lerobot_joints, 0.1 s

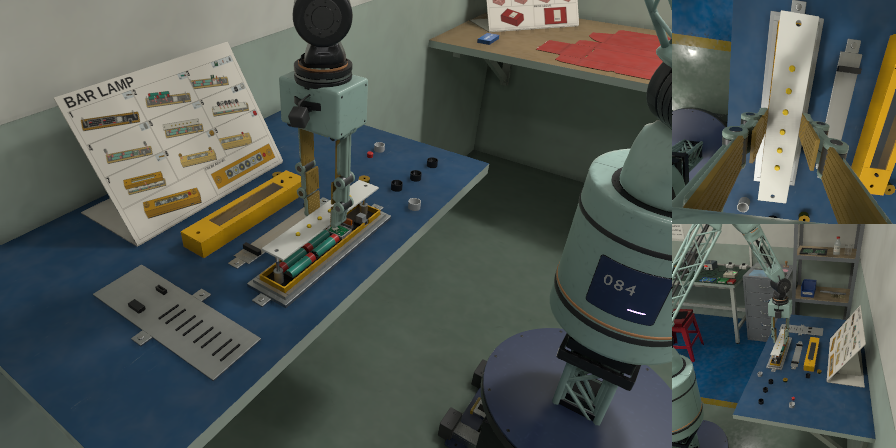R joints 51 31 121 1 28 -51, 427 -490 878, 0 0 -100, -1 -100 0, 47. Torso joints 47. Base. Camera 1061 3 1408, -66 -49 -58, -60 80 0
{"j1.pos": 51.1, "j2.pos": 30.7, "j3.pos": 121.3, "j4.pos": 0.6, "j5.pos": 28.0, "j6.pos": -51.1, "grip.pos": 27, "t1.pos": 47.2, "forward.pos": 0.0, "left.pos": 0.0, "turn_left.pos": 0.0}

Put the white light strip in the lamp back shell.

{"j1.pos": 51.1, "j2.pos": 30.9, "j3.pos": 121.4, "j4.pos": 0.6, "j5.pos": 27.7, "j6.pos": -51.6, "grip.pos": 21, "t1.pos": 47.2, "forward.pos": 0.0, "left.pos": 0.1, "turn_left.pos": 0.0}
